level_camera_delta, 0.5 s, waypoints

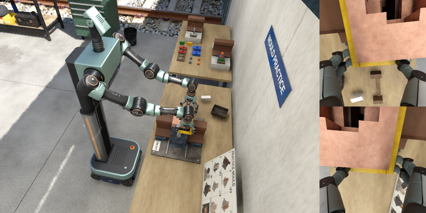R 212 1263 949, 3 99 14, 100 -2 -7, 95, tips 0 -57 145, 12 57 147, -12 54 146. L 254 1263 1152, -3 99 -14, -94 2 33, 96, tips 0 58 145, 12 -57 146, -12 -53 147. Base. Camera 1469, 2 73 68, 100 -2 0

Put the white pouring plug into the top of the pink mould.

R500461500500500500522t500489500i500509500m500512500 L499462501500500500522t500511500i500491500m500488500 B500500500
